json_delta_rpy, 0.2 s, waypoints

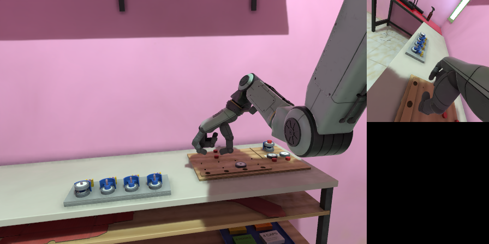R 216 -528 70, 3 0 -100, 99 -16 3, 24, tips 22 26 128, 22 86 130, 8 52 89, -14 49 79. Base. Camera 385 254 378, -9 -97 -23, -99 10 -4

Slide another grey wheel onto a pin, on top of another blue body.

{"arm": {"position": {"x": -57.7, "y": -13.9, "z": -3.2}, "rotation": {"roll": -0.1, "pitch": 0.5, "yaw": -1.0}, "thumb": {"thumb_x": 0.0, "thumb_y": 0.5, "thumb_z": 0.0}, "index": {"index_x": 0.0, "index_y": 0.1, "index_z": 0.0}, "middle": {"middle_x": 0.0, "middle_y": -0.2, "middle_z": -0.1}, "ring": {"ring_x": 0.0, "ring_y": -0.2, "ring_z": -0.3}}}
